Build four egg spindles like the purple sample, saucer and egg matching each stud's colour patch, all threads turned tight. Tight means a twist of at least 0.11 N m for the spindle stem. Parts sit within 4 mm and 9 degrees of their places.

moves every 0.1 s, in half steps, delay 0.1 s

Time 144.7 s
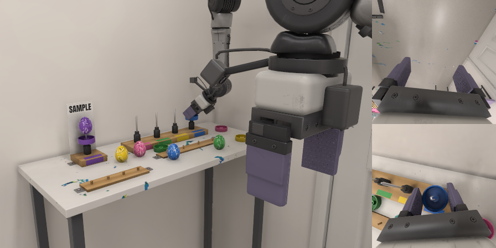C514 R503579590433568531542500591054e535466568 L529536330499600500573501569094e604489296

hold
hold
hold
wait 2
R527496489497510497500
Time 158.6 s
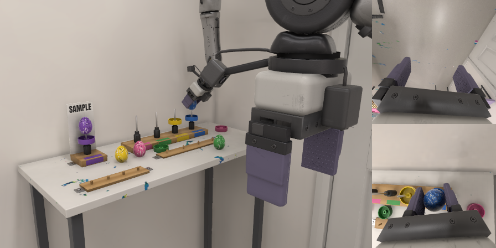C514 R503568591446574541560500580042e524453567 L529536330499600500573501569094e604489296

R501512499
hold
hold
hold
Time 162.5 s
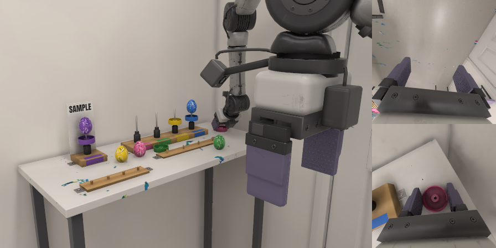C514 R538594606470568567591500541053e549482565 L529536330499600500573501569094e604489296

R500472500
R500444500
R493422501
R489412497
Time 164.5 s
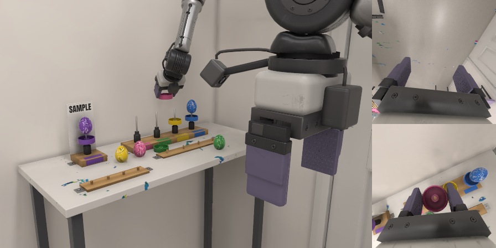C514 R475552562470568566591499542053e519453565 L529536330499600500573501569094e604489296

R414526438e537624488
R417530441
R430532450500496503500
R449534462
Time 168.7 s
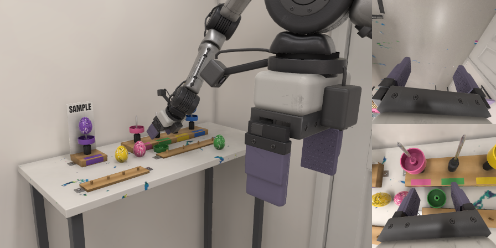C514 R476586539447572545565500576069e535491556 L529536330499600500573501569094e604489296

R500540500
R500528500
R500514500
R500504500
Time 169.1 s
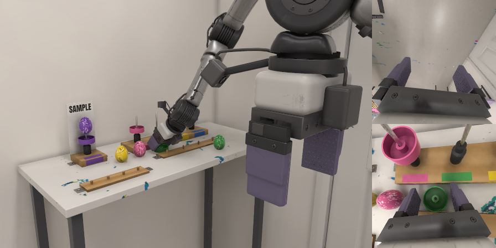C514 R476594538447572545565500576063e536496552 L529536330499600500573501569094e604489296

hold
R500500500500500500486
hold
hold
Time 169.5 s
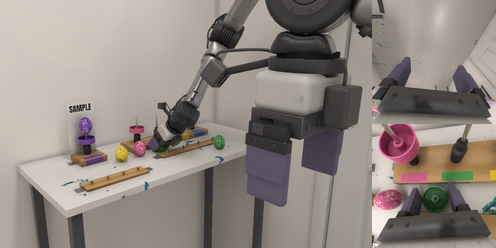C514 R476594538447572545565500576054e536497552 L529536330499600500573501569094e604489296

hold
R500500500500500500495
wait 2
R500470500
R500440503
R496414514500502500500
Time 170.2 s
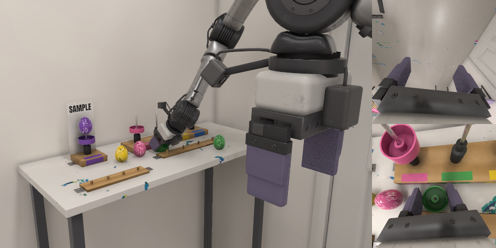C514 R476592538447572545565500576053e535495554 L529536329499600500573501569094e604489296

R495402521
R491400535501504499500
R488408549
R483422567500502500500
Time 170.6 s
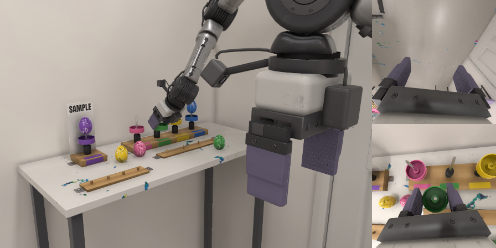C514 R475572543448572546566500575053e530476563 L529536330499600500573501569094e604489296

R479440578500502500500
R482472573500504500500
R487502555
R497510530
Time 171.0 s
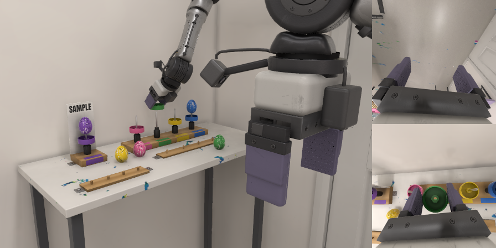C514 R471560558449572547568500574053e521455565 L529536330499600500573501569094e604489296

hold
R499500501
hold
R500502500
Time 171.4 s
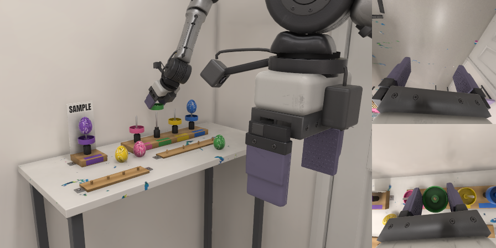C514 R470561562449572548568500573053e521455565 L529536330499600500573501569094e604489296

R499510499
R499518499
R501522499
R501522499
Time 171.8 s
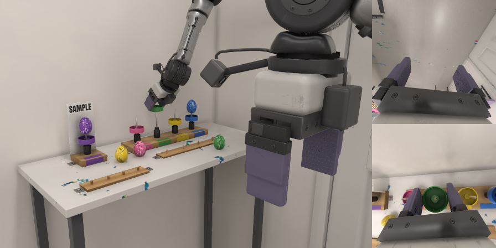C514 R470564561449572548568500573053e523459565 L529536330499600500573501569094e604489296

R500530500
R500542500
R500550500
R500550500
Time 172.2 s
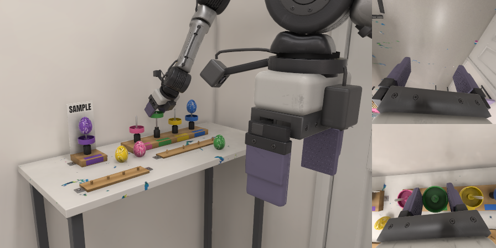C514 R470571561449572548568500573053e528469564 L529536330499600500573501569094e604489296

R500540500
R501526499500500500514
R500512500
hold
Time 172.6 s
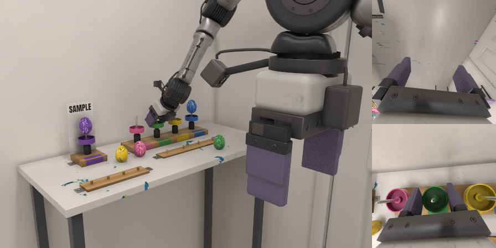C514 R470579561449572548568500573053e530476563 L529536330499600500573501569094e604489296

hold
hold
hold
hold
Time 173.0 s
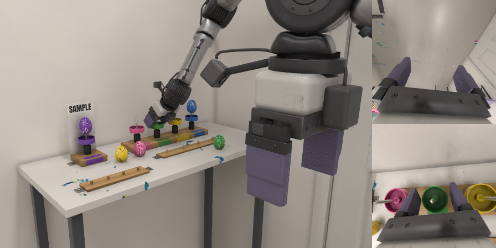C514 R470579561449572548568500573067e530476563 L529536330499600500573501569094e604489296

hold
R517490477500498500500
R529482452500496500495
R516480429501494501500
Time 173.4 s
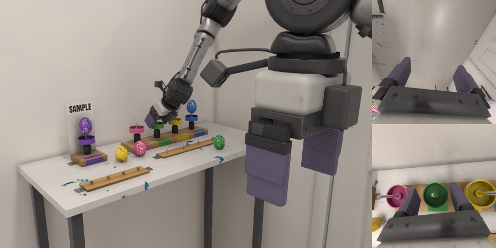C514 R473577556448572547567500574067e530475563 L529536330499600500573501569094e604489296

R492482413501492501490
R468488408500490500500
R456494410500488500494
R448500415501488501500
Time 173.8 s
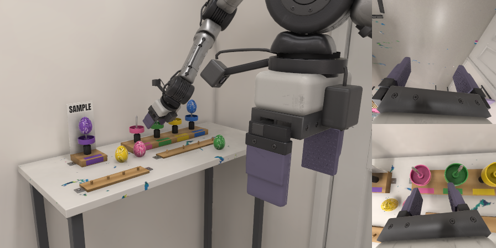C514 R469574540445571544562500578057e530479561 L529536330499600500573501569094e604489296

R446506419501490501500
R455516438500492500500
R468522456499494501500
R484516479
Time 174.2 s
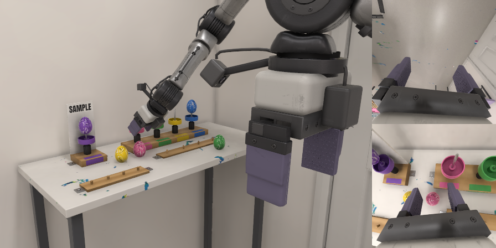C514 R458577524442571540557500582057e527492552 L529536330499600500573501569094e604489296

R495506494500498500500
hold
hold
hold
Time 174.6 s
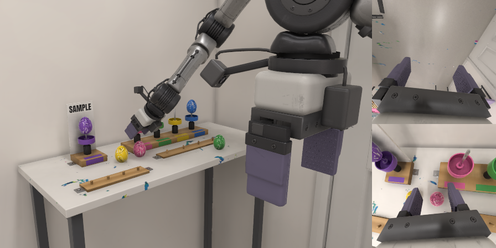C514 R458578523441571540556500583057e527493551 L529536330499600500573501569094e604489296

hold
hold
R501500501
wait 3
R501526499
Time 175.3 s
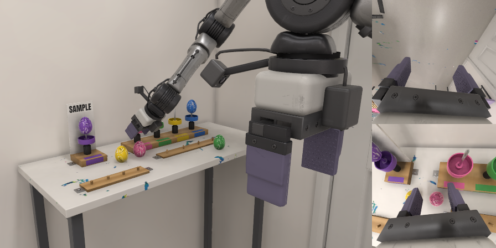C514 R458578523441571540556500583057e527493551 L529536330499600500573501569094e604489296

R500550497
R502560496
R499552499499500501494
R500542500
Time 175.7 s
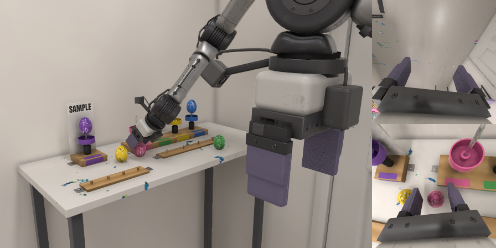C514 R458588523441571540556500583057e528499547 L529536329499600500573501569094e604489296

R501530501500500500500
R500516500
hold
hold
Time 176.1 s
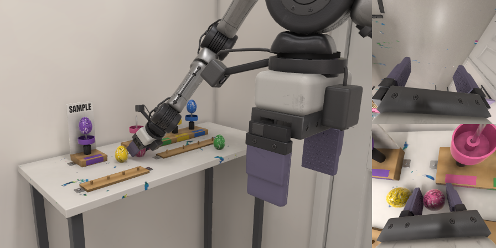C514 R458593523441571539556500583051e529503543 L529536330499600500573501569094e604489296

R501500501500500500486
hold
R500500500
hold
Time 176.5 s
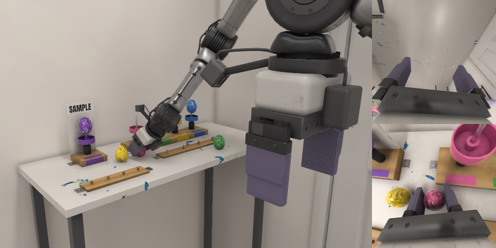C514 R458593523441571539556500583042e529503543 L529536330499600500573501569094e604489296

R500500500500500500495
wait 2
R499474501
R498446504
R493424519
R493418536
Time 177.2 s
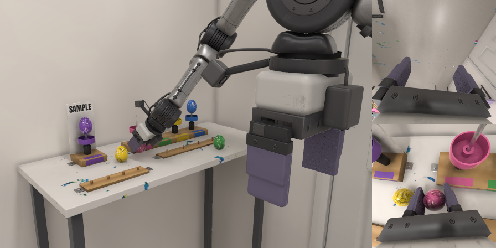C514 R458588523441571539556500583042e528500547 L529536329499600500573501569094e604489296

R488416549
R487420557
R484426563
R484436566
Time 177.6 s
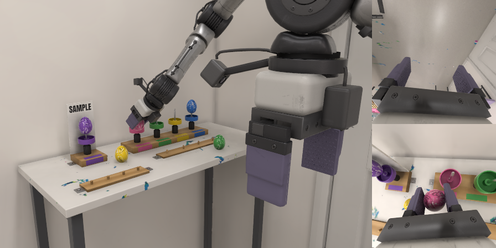C514 R455568534441571539556500583042e524477560 L529536330499600500573501569094e604489296

R486456559
R489480548
R496494525
hold
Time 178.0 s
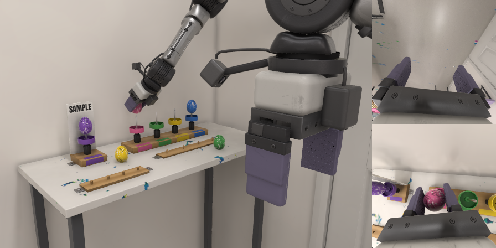C514 R453560546441571539556500583042e522466563 L529536330499600500573501569094e604489296

R500500500
hold
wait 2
R499510499500502500500
R499520499
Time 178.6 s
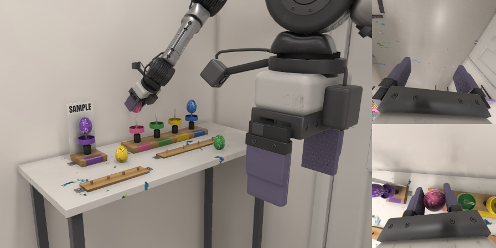C514 R453560546441571540556500583042e522467562 L529536330499600500573501569094e604489296

R501522499
R500520500
R499524501
R500530500
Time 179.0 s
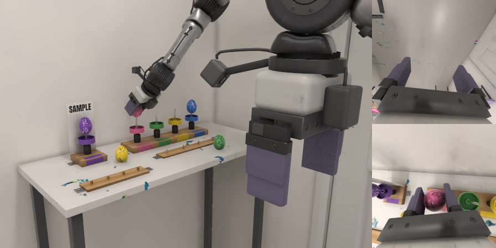C514 R452565546442571540557500582042e523473561 L529536330499600500573501569094e604489296

R501528499
R501522499500500500513
hold
R500504500
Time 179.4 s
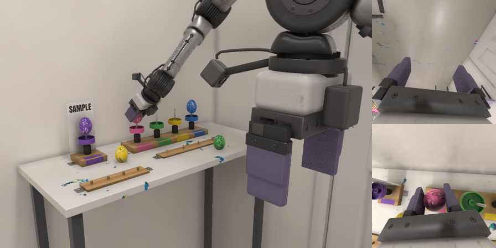C514 R453570546441570540557500583042e524477560 L529536330499600500573501569094e604489296

hold
hold
hold
hold
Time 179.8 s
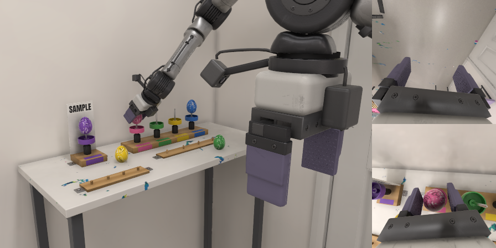C514 R453571546442571540556500583055e525478560 L529536330499600500573501569094e604489296

hold
hold
R524490481500498500500
R543482458
R536484432501496501500
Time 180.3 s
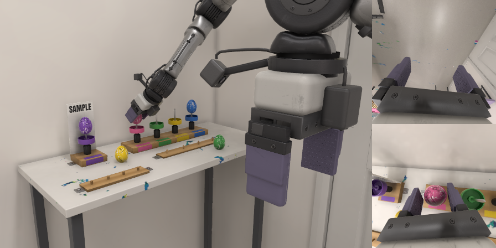C514 R457569542441571539556500583055e525475561 L529536330499600500573501569094e604489296

R513492413501496501500e509538486
R485506406500496500500
R462518410500494500500
R445526418501494501500
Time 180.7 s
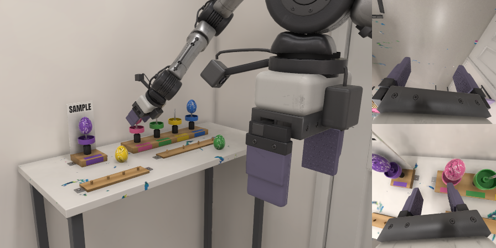C514 R455569523439570538553500585055e525487555 L529536330499600500573501569094e604489296

R441532426501494501500
R452536444
R466536463499496501500
R485524484
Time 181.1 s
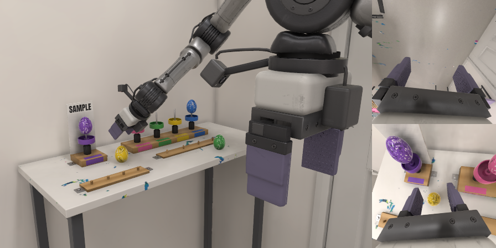C514 R445577511438569536550500587055e522500543 L529536329499600500573501569094e604489296

R496508496500498500500
hold
hold
R501526501
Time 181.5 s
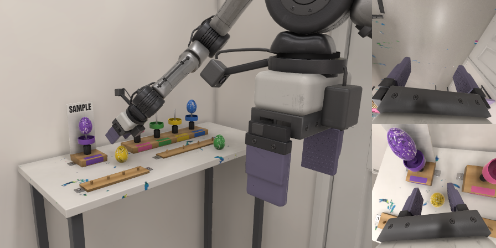C514 R444578510437569535549500587055e522501542 L529536330499600500573501569094e604489296

R503552500
R504560496
R501552499500500500496
R501540501
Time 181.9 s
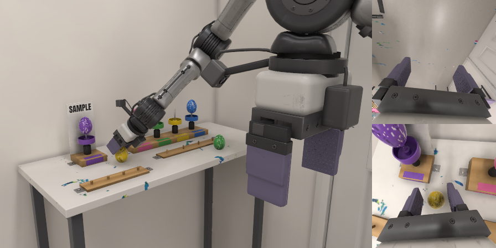C514 R444589510437569535549500587055e523507536 L529536329499600500573501569094e604489296

R501530501
R501516499
hold
hold
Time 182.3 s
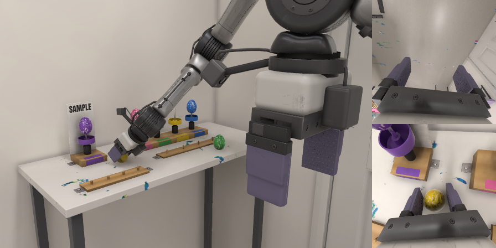C514 R445593510437569535549500587051e523509533 L529536330499600500573501569094e604489296

R499500501500500500486
hold
R500500500
hold
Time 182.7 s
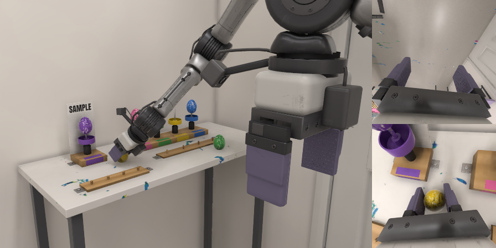C514 R445593510437569535549500587041e523509533 L529536330499600500573501569094e604489296

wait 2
R500472500
R501444501
R504422513
R513414523
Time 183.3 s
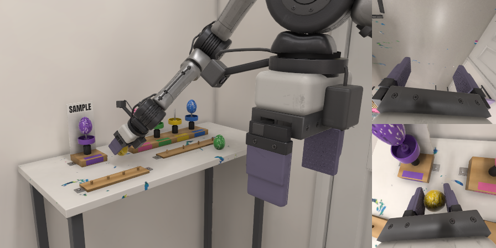C514 R445583511437569535549500587041e523503540 L529536330499600500573501569094e604489296

R526416544500502500500
R538424566
R548440580
R552450588
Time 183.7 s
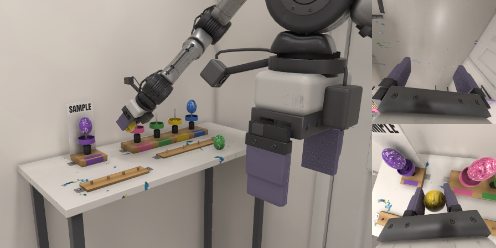C514 R453566523438569536550500587041e524485556 L529536330499600500573501569094e604489296

R554462589500502500500
R555468590
R558476593
R559480595
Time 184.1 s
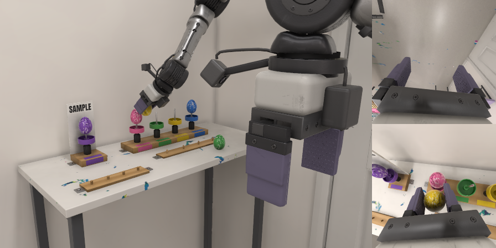C514 R465559543438569536550500586041e523461565 L529536330499600500573501569094e604489296

R559486595
R559492595500502500500
R559498595
R556502592
